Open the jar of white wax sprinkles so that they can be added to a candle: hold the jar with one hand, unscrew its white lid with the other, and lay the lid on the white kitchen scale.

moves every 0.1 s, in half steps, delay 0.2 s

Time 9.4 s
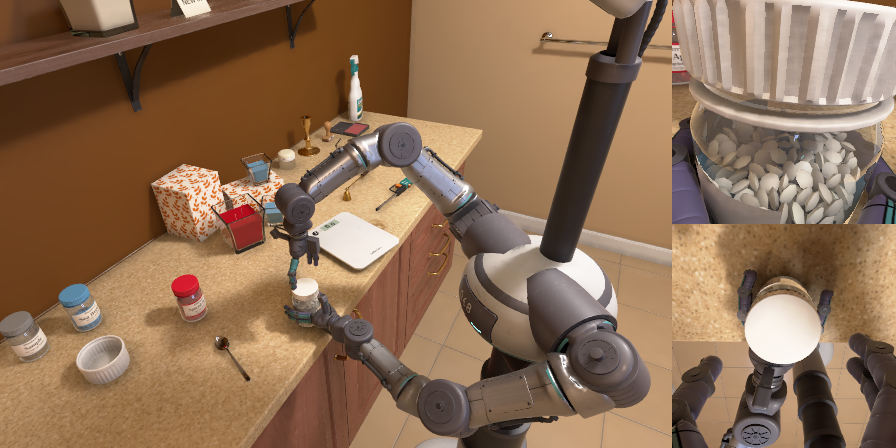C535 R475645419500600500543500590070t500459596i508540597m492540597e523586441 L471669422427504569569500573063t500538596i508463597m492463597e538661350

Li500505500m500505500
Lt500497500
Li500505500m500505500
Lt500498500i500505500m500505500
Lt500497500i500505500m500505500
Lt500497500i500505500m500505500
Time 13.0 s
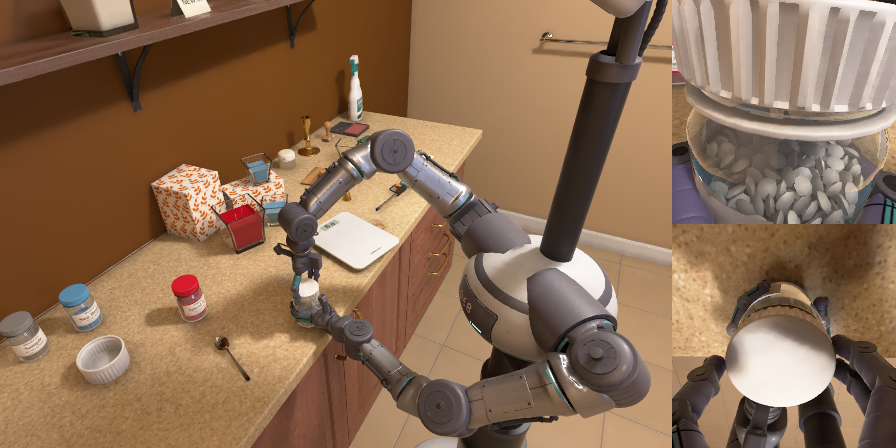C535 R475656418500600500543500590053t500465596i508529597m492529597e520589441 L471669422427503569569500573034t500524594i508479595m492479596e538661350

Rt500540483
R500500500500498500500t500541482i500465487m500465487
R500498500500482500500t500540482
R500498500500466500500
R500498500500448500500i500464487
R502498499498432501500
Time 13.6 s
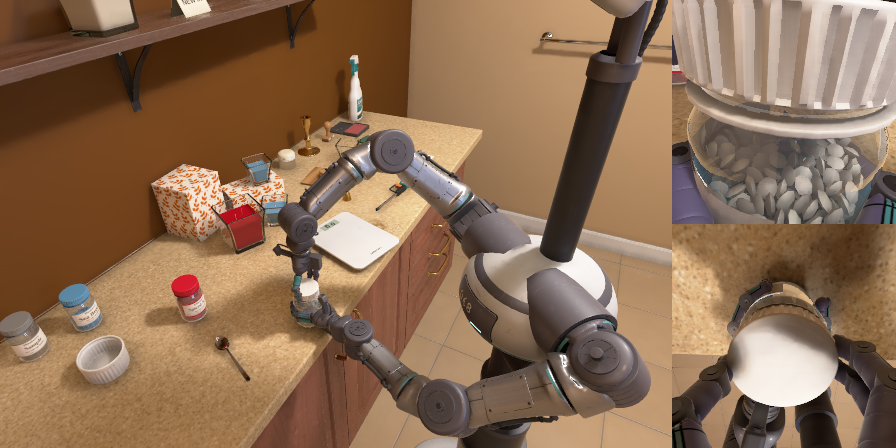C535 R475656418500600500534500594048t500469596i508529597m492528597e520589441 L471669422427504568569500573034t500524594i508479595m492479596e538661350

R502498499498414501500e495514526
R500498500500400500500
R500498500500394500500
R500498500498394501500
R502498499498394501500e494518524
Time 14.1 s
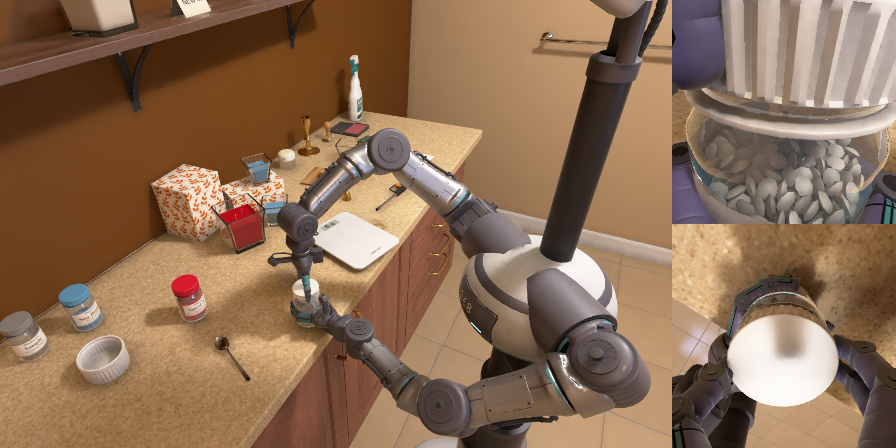C535 R475655418500600500462500592048t500469596i508529597m492528597e518592446 L471669422427504568568500573033t500524594i508479595m492479595e538661350

R502498499500394500500
R502498499500396500500
R501498498500396500500
R502498499500396500500e494520516
R500498500499396498500
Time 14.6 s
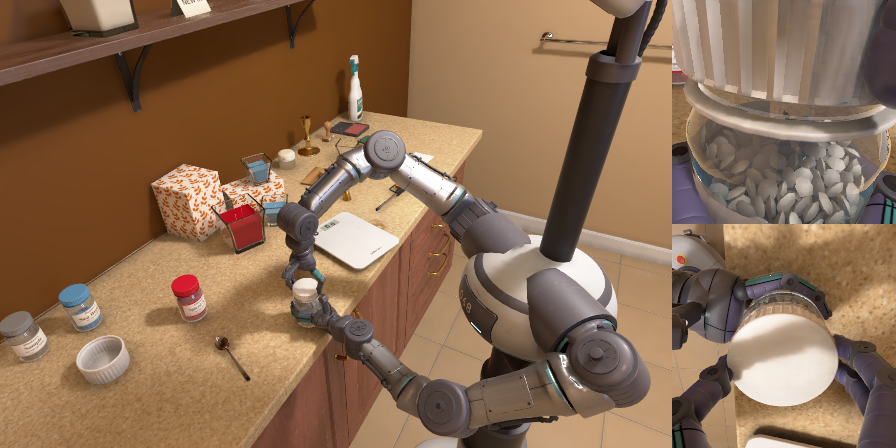C535 R475655418500600500402500518048t500469596i508529597m492528597e517596451 L471669422427503569569500573033t500524594i508479595m492479595e538661350

R500498500499396498500
R502498499500394500500
R504498499500394500500
R502498499500396500500e494516510
R502498499500396500500
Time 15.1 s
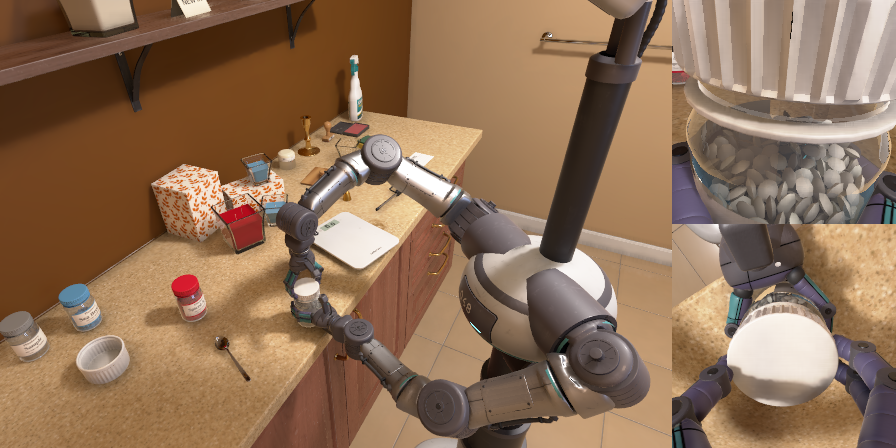C535 R475655418499600500432499427048t500469596i508529597m492528597e516601454 L471669422427503569569500573033t500524594i508480595m492479595e538661350

R502498501502396499500
R502498499502396499500
R502498499500396500500e495514505
R501498502500396500500
R501498502502396499500
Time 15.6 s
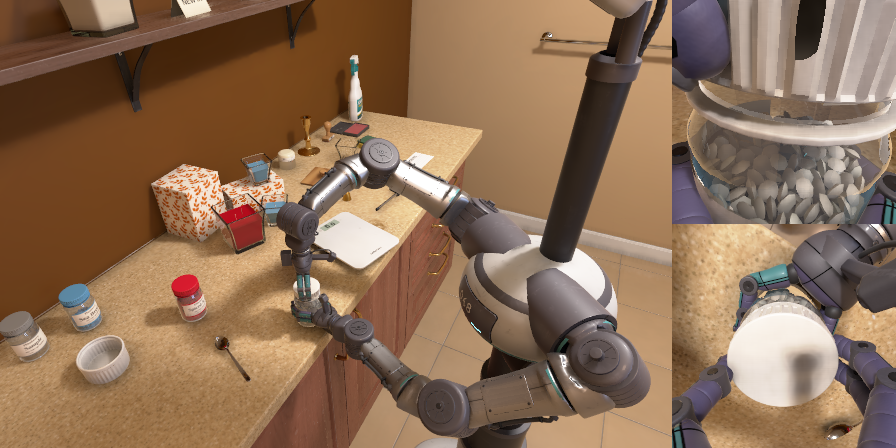C535 R475655418500600499533499406048t500469596i508529597m492528597e515604456 L471669422427503569569500573033t500524594i508480595m492479595e538661350

R502498499502396499500
R502498499500394500500e498512507
R501498502500394500500
R501498502501396502500
R500498500501396502500 Lt500464481i500530488m500531487
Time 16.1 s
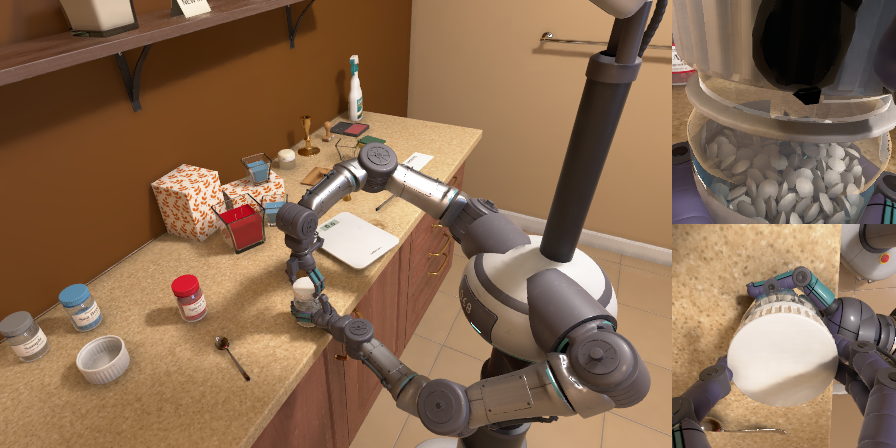C535 R475655418500600499594499467048t500469596i508529597m492528597e514607457 L471669422427504568569500573033t500524594i508480595m492479595e538661350

R500498500500404500500e497512503
R501492502500440500500
R501486502
R502478499500496500500
R502476499
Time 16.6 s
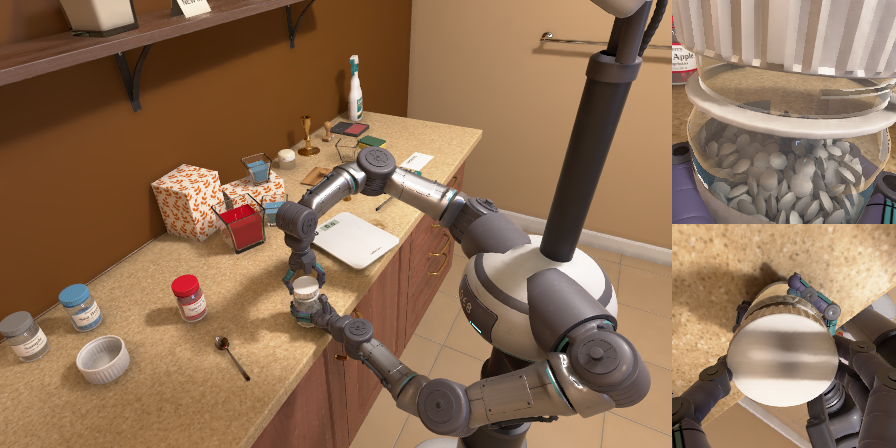C535 R475653418500600500591500541048t500469596i508529597m492528597e514608458 L471669422427504569569500573033t500524594i508480595m492480595e538661350

R500486500i500464486m500469488
hold
hold
hold
hold
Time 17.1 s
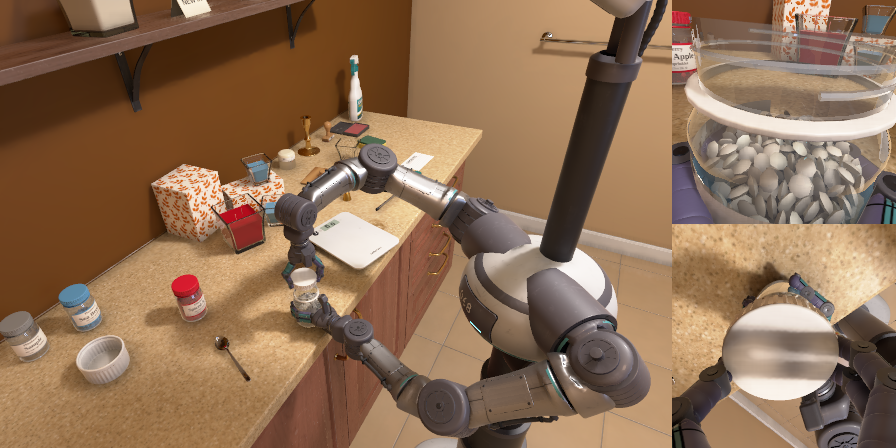C535 R475650418500600500591500542047t500469596i508529597m492525597e514607458 L471669422427503569569500573033t500524594i508480595m492480595e538661350

hold
R502498499
hold
hold
hold
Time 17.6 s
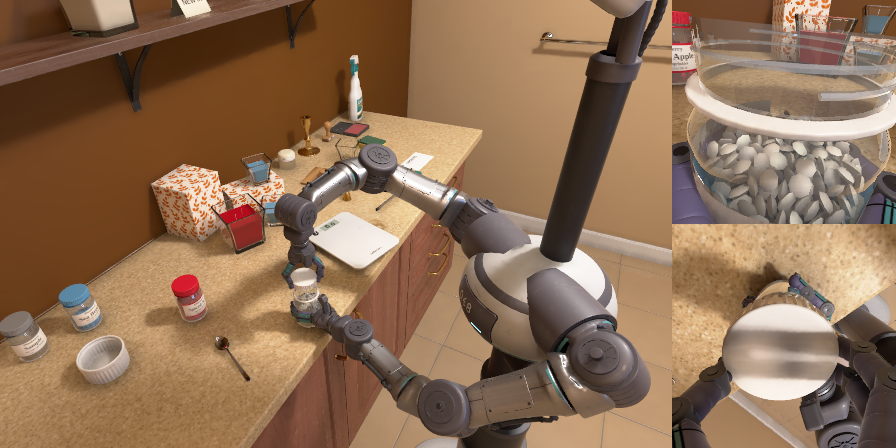C535 R475650418500600500591500542047t500469596i508529597m492525597e514607458 L471669422427503569569500573033t500524594i508480595m492480595e538661350

hold
hold
hold
hold
hold
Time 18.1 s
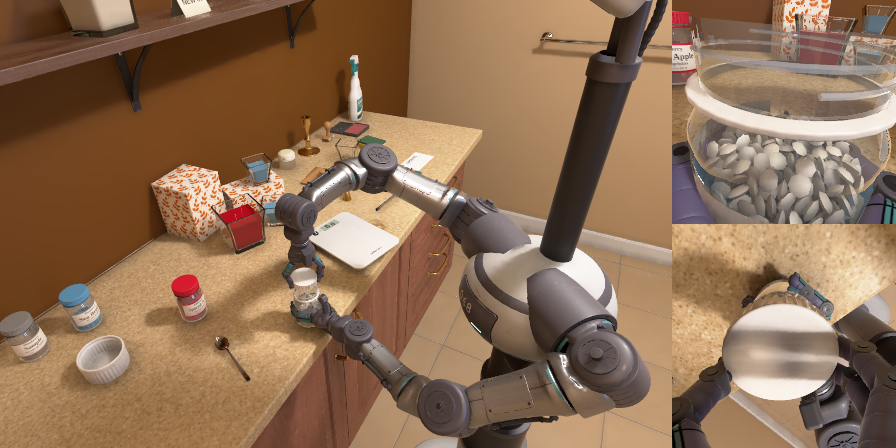C535 R475650418500600500591500542047t500469596i508529597m492525597e514607458 L471669422427503569569500573033t500524594i508480595m492480595e538661350

hold
hold
hold
hold
hold
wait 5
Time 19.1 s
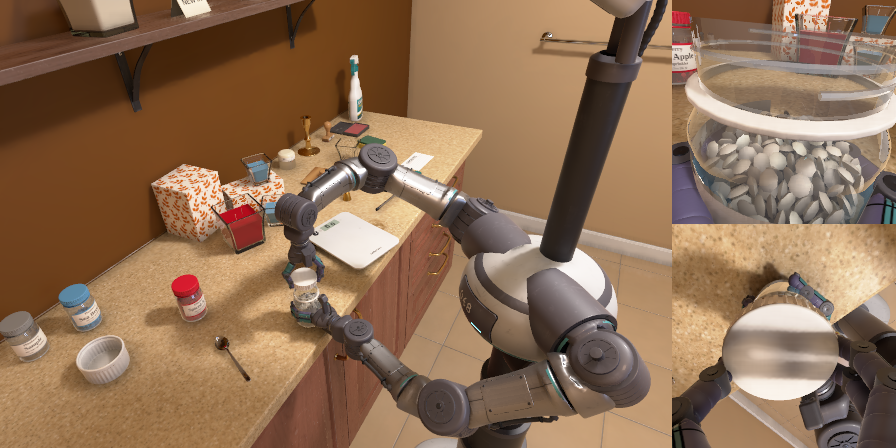C535 R475650418500600500591500542047t500469596i508529597m492525597e514607458 L471669422427503569569500573033t500524594i508480595m492480595e538661350

hold
hold
hold
hold
hold
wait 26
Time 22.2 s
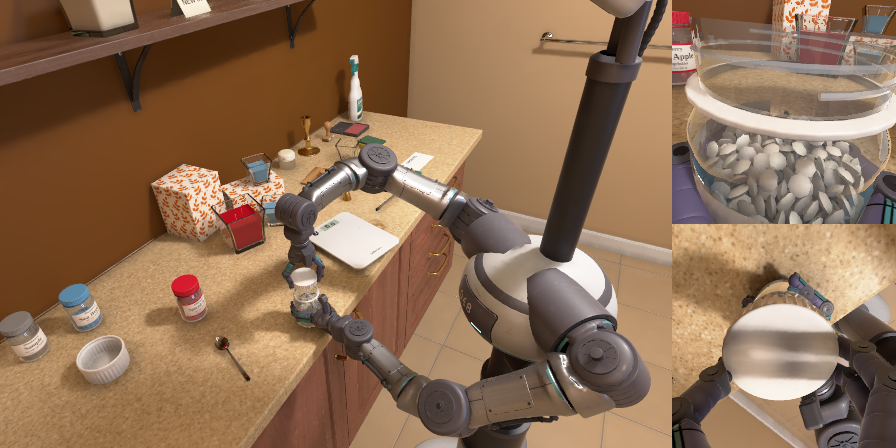C535 R475650418500600500591500542047t500469596i508529597m492525597e514607458 L471669422427503569569500573033t500524594i508480595m492480595e538661350

hold
hold
hold
hold
hold
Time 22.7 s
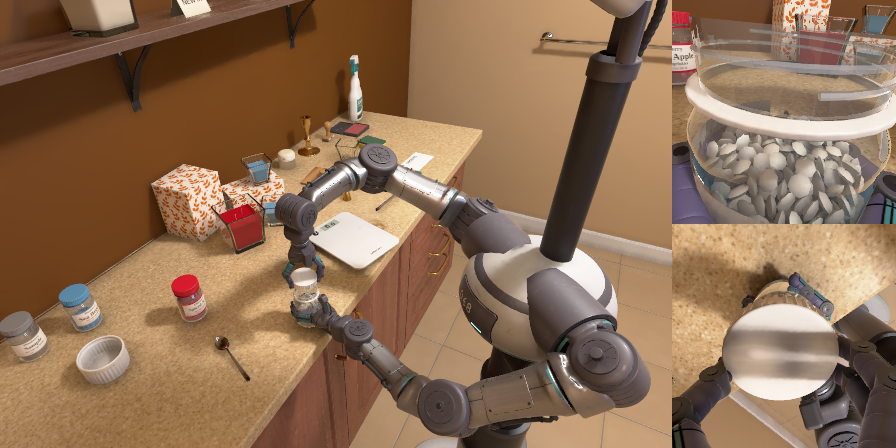C535 R475650418500600500591500542047t500469596i508529597m492525597e514607458 L471669422427503569569500573033t500524594i508480595m492480595e538661350

hold
hold
hold
hold
hold
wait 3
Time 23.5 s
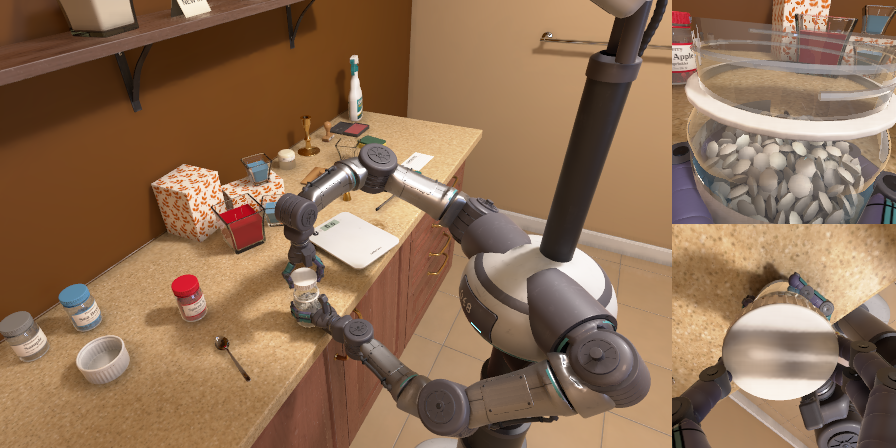C535 R475650418500600500591500542047t500469596i508529597m492525597e514607458 L471669422427503569569500573033t500524594i508480595m492480595e538661350

hold
hold
hold
hold
hold
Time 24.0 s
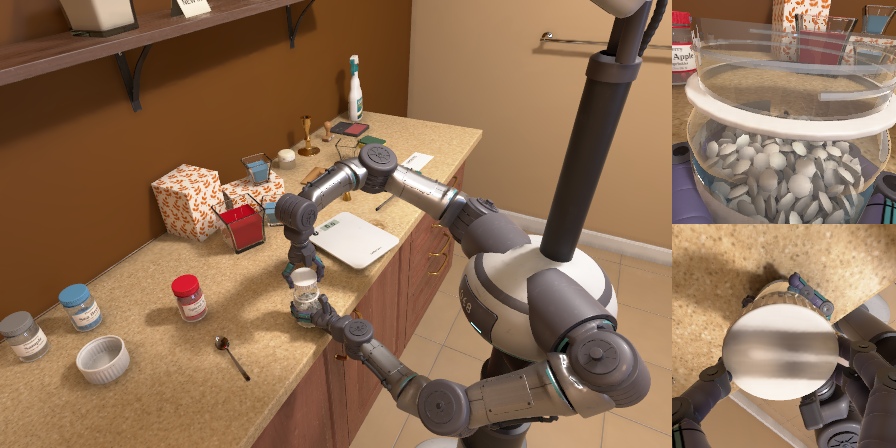C535 R475650418500600500591500542047t500469596i508529597m492525597e514607458 L471669422427503569569500573033t500524594i508480595m492480595e538661350

hold
hold
hold
hold
hold
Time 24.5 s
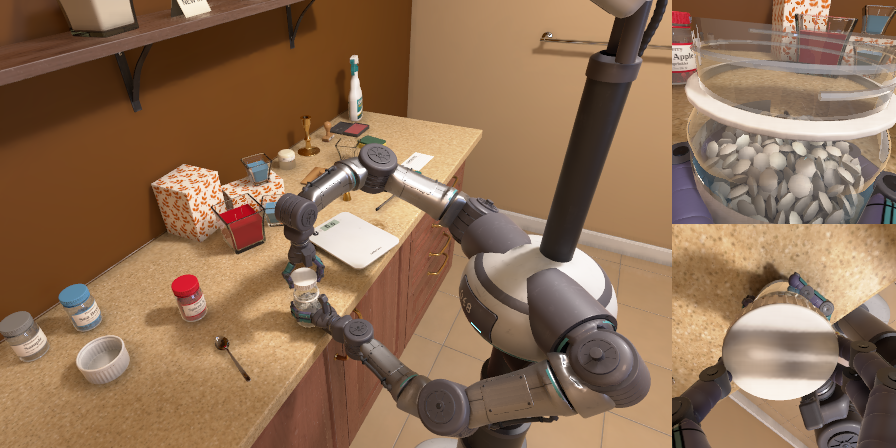C535 R475650418500600500591500542047t500469596i508529597m492525597e514607458 L471669422427503569569500573033t500524594i508480595m492480595e538661350

hold
hold
hold
hold
hold
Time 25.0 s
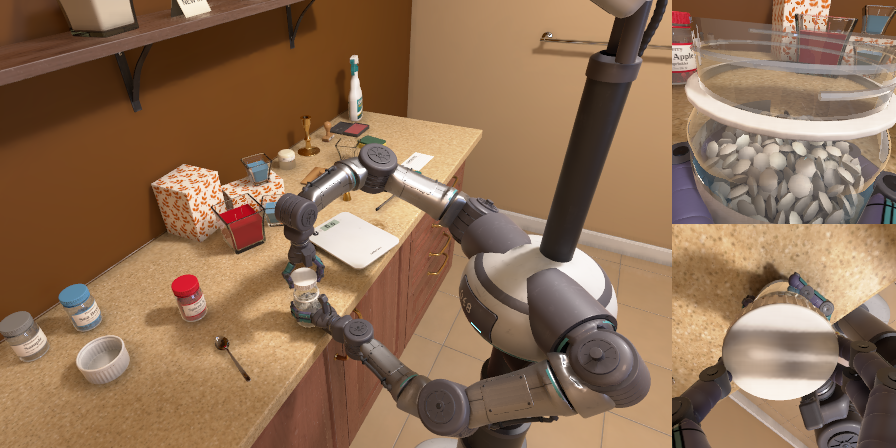C535 R475650418500600500591500542047t500469596i508529597m492525597e514607458 L471669422427503569569500573033t500524594i508480595m492480595e538661350

hold
R502484508500504500500 Li500530487
R504468522500508500500 Lt500469487i500524492m500525492
R510470545500514500500 Lt500490501i500503502m500503502
R516480566500520500500 Lt500513504i500482503m500482503
R521492583500526500500 Lt500519502i500477501m500477501
R526502593500530500500 Lt500520499i500475498m500475498
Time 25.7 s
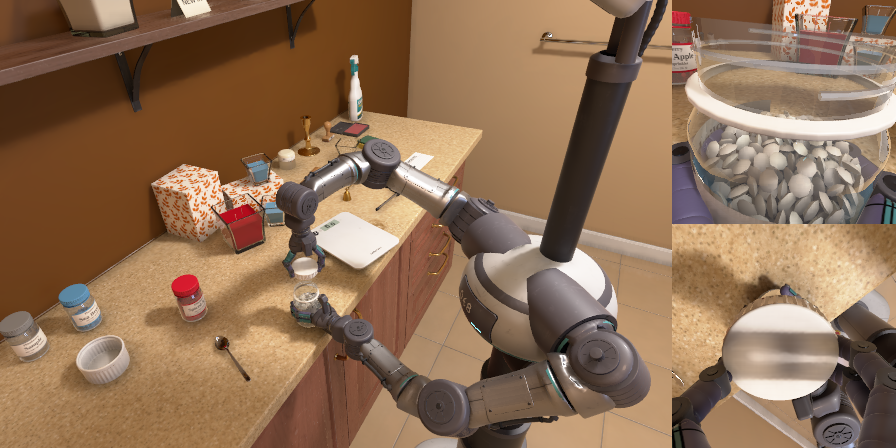C535 R477645426500600500594500534047t500469596i508529597m492525597e519605464 L471669422427503569569500573038t500526596i508477597m492477597e538661350

R532510593500530500500 Lt500515497m500484497
R536516592502530499500 Lt500506498i500495498m500495498
R539522589502530499500 Lt500501500i500501500m500501500
R542528586500528500500 L501498498t500498500
R544530583500526500500 L511498489
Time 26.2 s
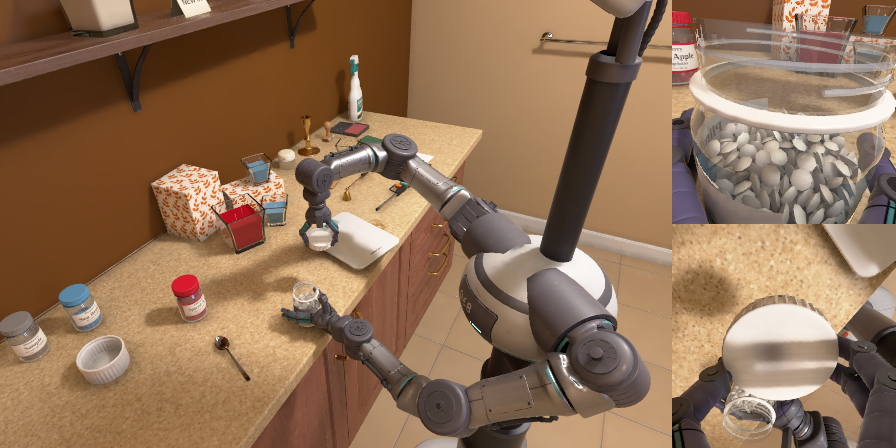C535 R485647451500600500600500507047t500469596i508529597m492525597e533614482 L471669422427504569569500573083t500547596i508453596m492453596e538661350

R543530580502526499500 L523496479m500501500
R540532570502524499500 L533492468
R536536563500520500500 L543488459498500499500
R531538554500516500500 L551476453495500495500
R527540544502514499500e537536506 L555466450493500491500
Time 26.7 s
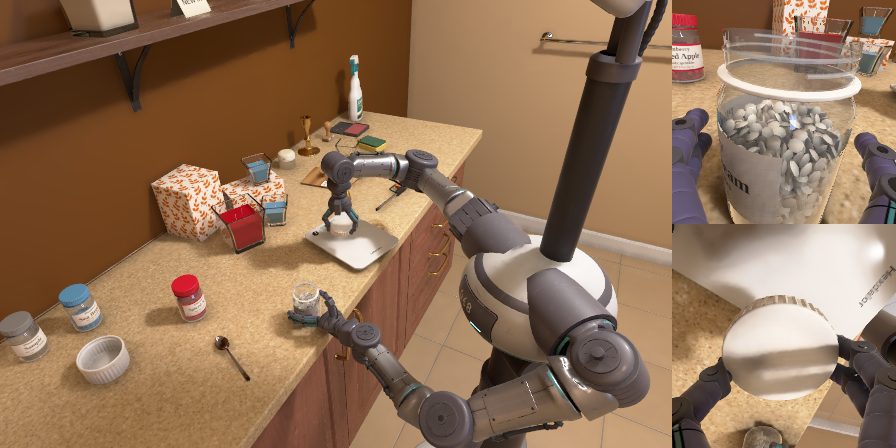C535 R497657474500600499598500481047t500469596i508529597m492525597e548631490 L478668415427504569569500573080t500546596i508454597m492455597e537660338

R520540534502512499500 L549458453490500488500
R515538525500508500500 L541454462489500489500
R511536516500506500500 L530456473489500489500
R505532511 L520462484491500490500e494452477
R502526506500502500500 L511478493
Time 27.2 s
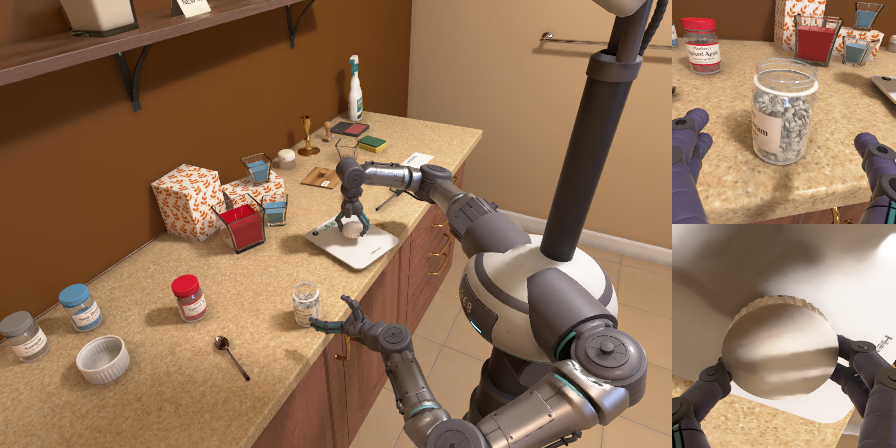C535 R502668483500600500596500471047t500469596i508529597m492525597e555639491 L490657404428518567568500573080t500546596i508454597m492455597e534644321

R501518502
R502510499
L500498500
hold
hold
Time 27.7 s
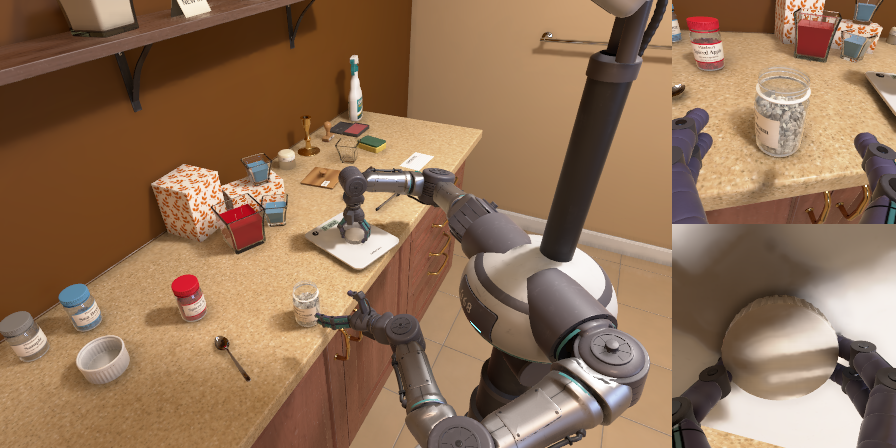C535 R503672483500600500595500470047t500469595i508529597m492525596e557640491 L491654403429521567568500573080t500546596i508454597m492455597e534641320

Rt500533490i500472491m500476492
Rt500512499i500490499m500491499
Rt500499500i500500501m500500501
Ri500501500m500501500
Rt500501500
